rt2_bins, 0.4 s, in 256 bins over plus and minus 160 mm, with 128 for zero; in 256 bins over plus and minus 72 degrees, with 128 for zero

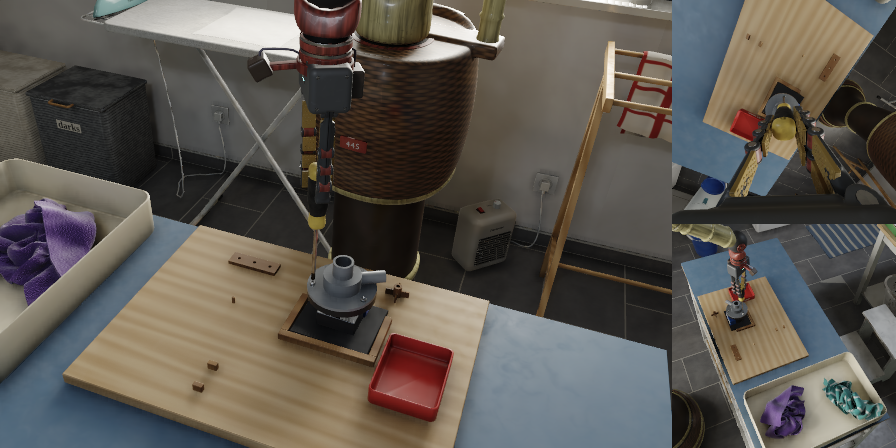R 624 133 291, 0 -1 -100, -80 -60 0, 31. Camera 1292 459 759, -74 -33 -59, -44 90 4

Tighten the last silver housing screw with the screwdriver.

0 129 127 128 129 129 128 255
